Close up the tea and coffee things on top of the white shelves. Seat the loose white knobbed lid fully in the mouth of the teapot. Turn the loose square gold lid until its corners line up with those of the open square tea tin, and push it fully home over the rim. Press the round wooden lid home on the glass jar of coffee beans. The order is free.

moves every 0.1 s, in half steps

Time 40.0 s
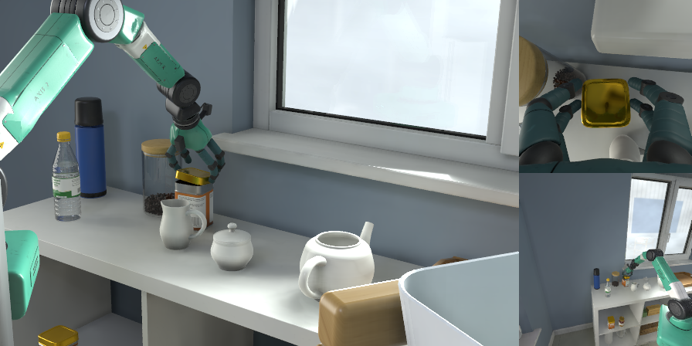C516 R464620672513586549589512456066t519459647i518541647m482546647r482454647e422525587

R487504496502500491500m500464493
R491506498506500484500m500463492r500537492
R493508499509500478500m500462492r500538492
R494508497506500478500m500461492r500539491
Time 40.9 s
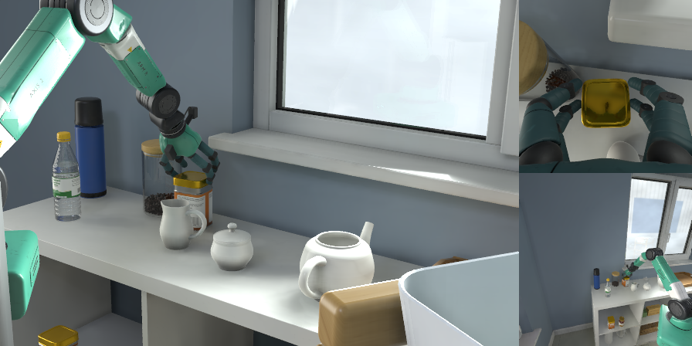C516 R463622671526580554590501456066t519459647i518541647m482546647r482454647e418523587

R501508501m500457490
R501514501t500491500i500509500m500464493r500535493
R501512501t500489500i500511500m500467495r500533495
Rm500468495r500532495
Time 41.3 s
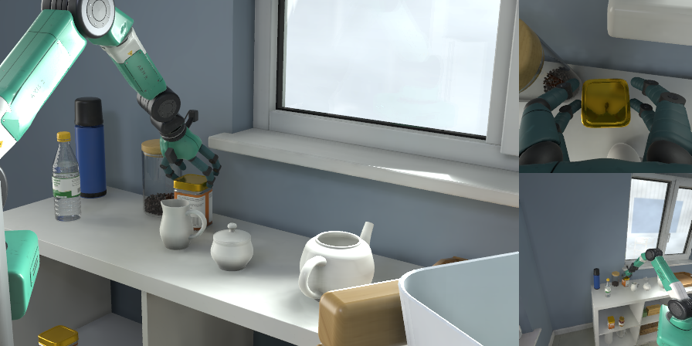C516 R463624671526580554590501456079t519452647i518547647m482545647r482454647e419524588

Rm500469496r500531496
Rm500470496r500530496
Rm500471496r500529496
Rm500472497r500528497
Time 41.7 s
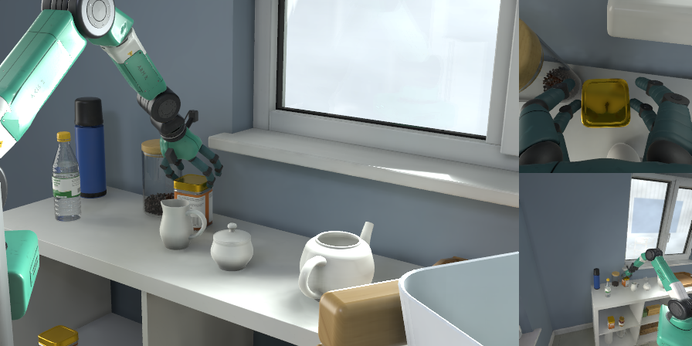C516 R463624671526580554590501456087t519448647i518551647m482546647r482454647e419524588

Rm500474497r500527497
Rm500475497r500526497
Rm500476497r500525497
Rm500477498r500524498
Rm500478498r500523498
Rm500479498r500522498
Rm500480499r500521498
Rm500481499r500520499
Rm500482499r500519499
Rm500483499r500518499
Rm500484499r500517499
Rm500485499r500516499
Rm500486499r500515499
Rm500487500r500514499
Rm500488500r500513500
Rm500489500r500512500
Rm500490500r500511500
Rm500491500r500510500
Rm500492500r500509500
Rm500493500
Rm500494500r500508500
Rm500495500r500507500
Rm500496500r500506500
Rm500497500r500505500
Rm500497500r500504499
Rm500498500r500503499
Rm500499500r500502500
Rr500501500
R500500500m500500499r500501500
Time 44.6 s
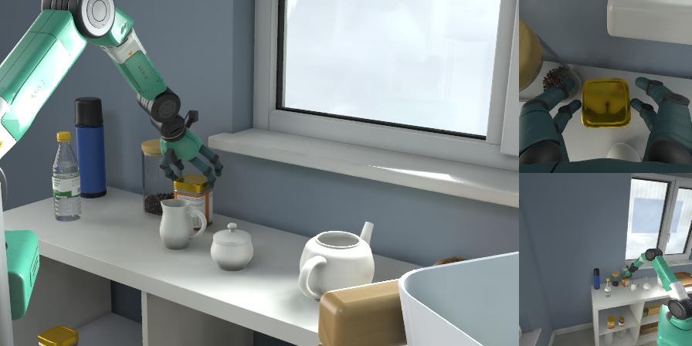C516 R463624671526580554590501456087t519448647i518551647m482548647r482452647e419524588

Rm500501500r500501500
Rm500501500r500499500
Rm500502500
Rm500502500r500498500
R500498500m500502500r500498500
R500488500m500502500r500497500
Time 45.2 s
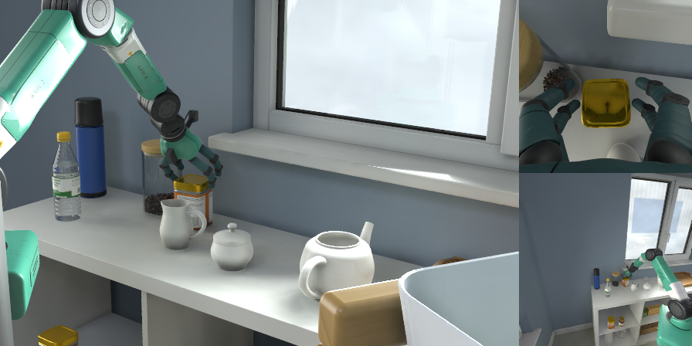C516 R463623671526580554590501456087t519448647i518551647m482550647r482450647e419524588

R500480500t500509500i500493500m500492500r500508500
R501476501t500513500i500488500m500488500r500512500
R501478501i500488500m500488500r500512500
R501486501t500507500i500488500m500489500r500505500
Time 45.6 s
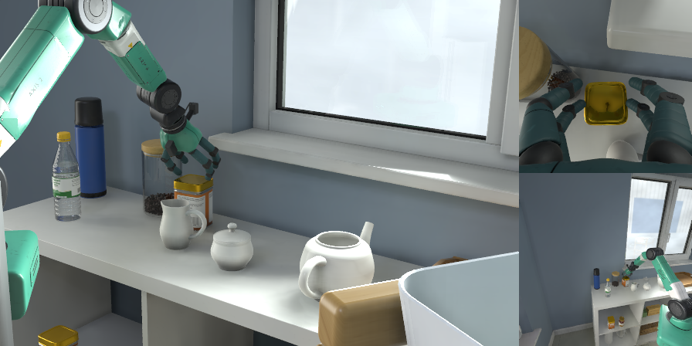C516 R463619671526580554590501456064t519461647i518541647m482540647r482461647e418522586

R500492503i500495500m500495500r500505500
R502498504t500504500i500495500m500496500r500505500
Rt500502500i500496500m500496500
Rt500510498i500484497m500484497r500515497
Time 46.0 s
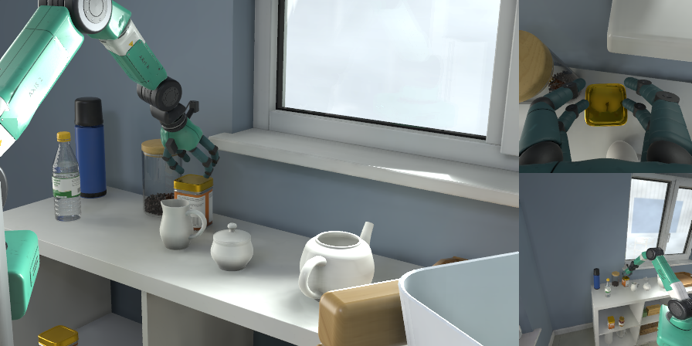C516 R463618672526580554590501456053t519464647i518534647m482534647r482466647e418522586

R500502500t500505499i500493499m500493499r500507499
R500504500t500500501i500503500m500503500r500498500
R500506500t500496501
R500514500i500506501r500494501
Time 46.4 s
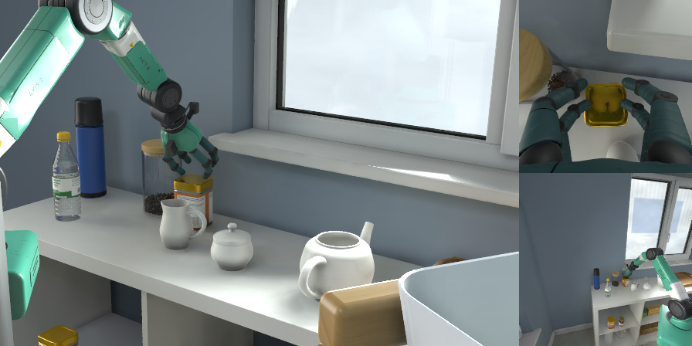C516 R463619672526580554590501456050t519466647i518533646m482532646r482467646e418522586

R500522500
R501524501
R501530501m500502501
R500536503
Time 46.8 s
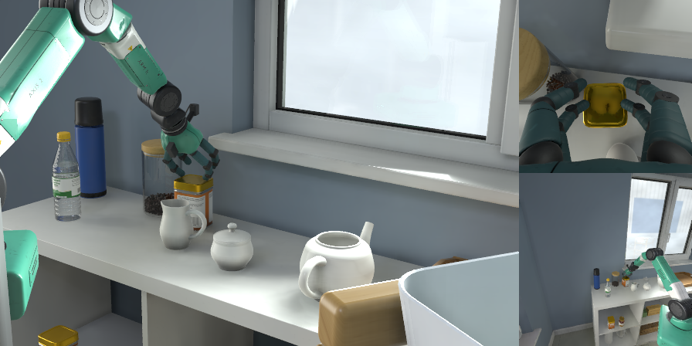C516 R464620672526579555590501456052t519466646i518534647m482532645r482465645e418523587

R500540503m500503502r500500502
Rm500504503
R499538504m500505503
Rm500506503
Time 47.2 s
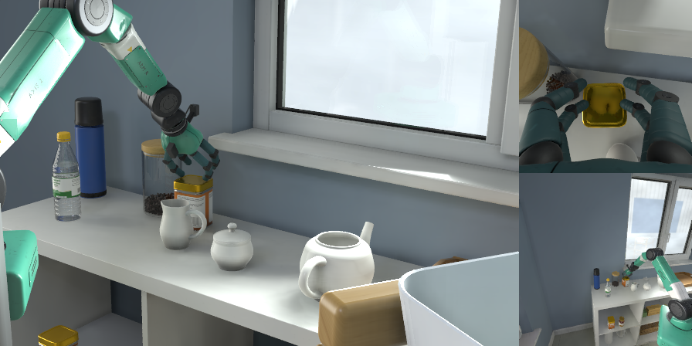C516 R464620672526579556590501456052t519466646i518534647m482531645r482465646e419523587

Rr500502502
R497532503m500507503
R496506499m500508503r500502503
R498476490t500505500i500495500m500498502r500505501
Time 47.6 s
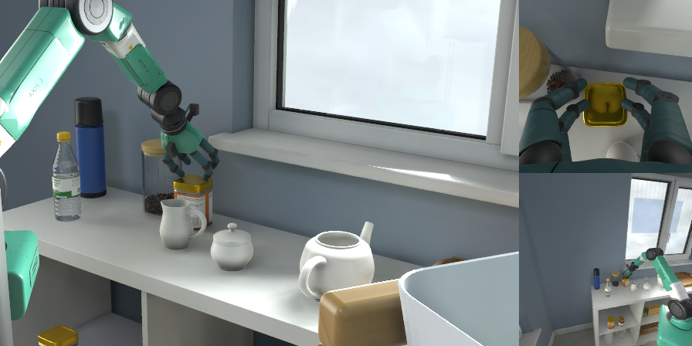C516 R463620671525580554590501457052t519466646i518534647m482534647r482467648e418522587

R515454465501500499500m500496500r500506500
R536444446t500505500i500495500r500506499
R546464447504500498500i500496499m500495498r500506498
R546484461504500498500t500510498i500486496m500485496r500515496
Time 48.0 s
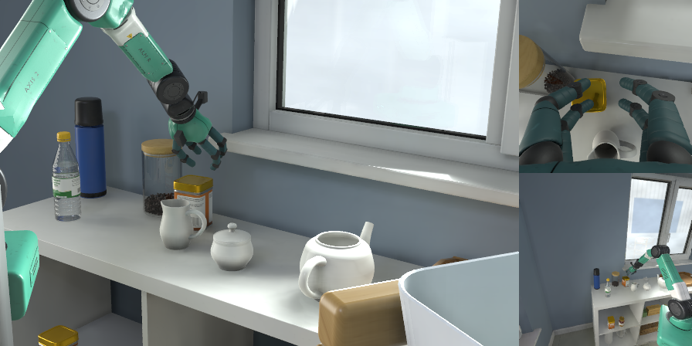C516 R470611662526578556590501456040t519472647i518528646m482527646r482474646e419516578

R547494467504500496500t500505499i500493499m500493499r500507499
R547494467504500496500t500510498i500487497m500487497r500512497
R547498467t500496501i500506502m500507502r500492502
R548502468504500498500
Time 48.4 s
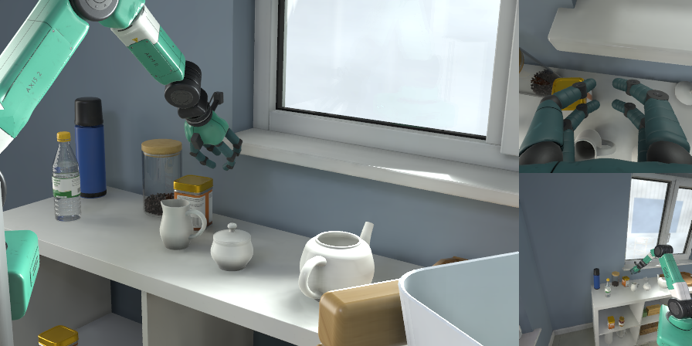C516 R481610655528576558590500456027t519477646i518520645m482520645r482480645e424515574

R548504468506502497500
R552506466506502497500
R567512456507500495500
R585522445510500495500
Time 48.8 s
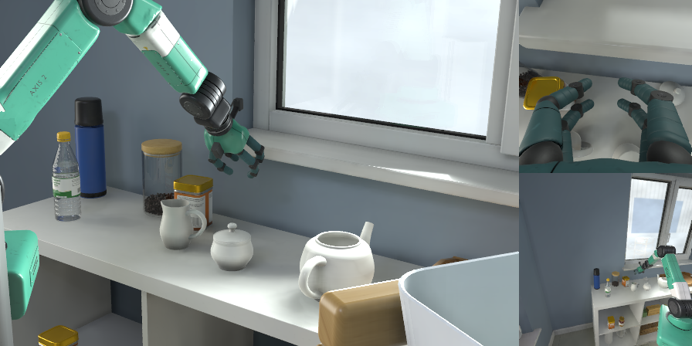C516 R491611648530573561590500456037t519473646i518526646m482526646r482473646e430517570

R593530439510500495500
R592532443510500495500
R592538443511500494500
R592540443511502494500
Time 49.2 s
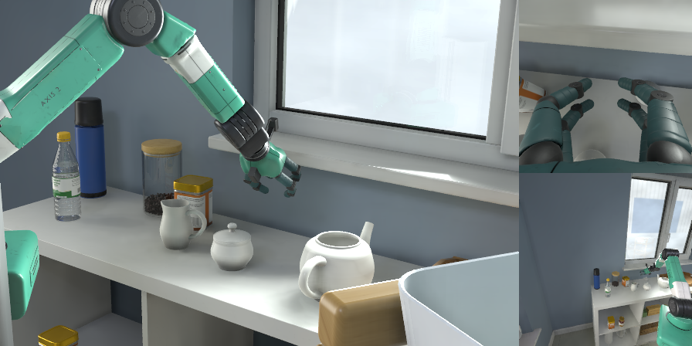C516 R514619634533566567590501456037t519473646i518526646m482526646r482473646e444524564

R591544445510502495500
R591546450508500494500
R590548457508500494500
R588550466507502495500
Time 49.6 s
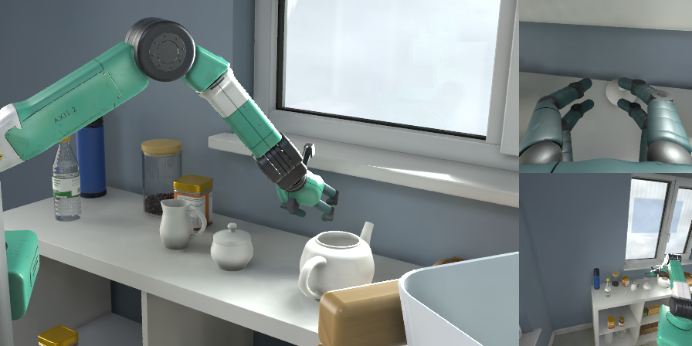C516 R533629624535561571589500455037t519473646i518526646m482526646r482473646e458537558

R570546485506502497500
R550540502
R524522506
hold
